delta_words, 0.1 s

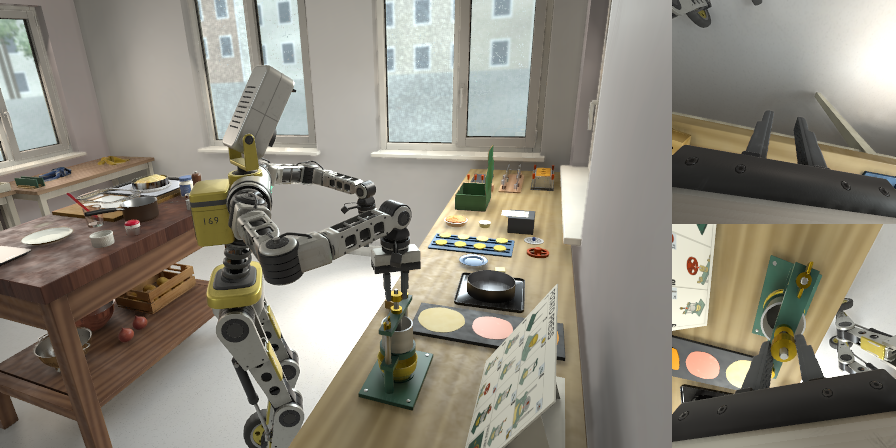R 113 562 999, 0 100 0, -99 0 -13, 29. L 80 680 1628, 0 100 0, 40 0 92, 28. Base. Camera 807, -2 35 94, 100 6 0

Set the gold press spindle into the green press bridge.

R right 1 down 1 near 1 cw 27 tipright 1 close 28 L right 0 B500500500
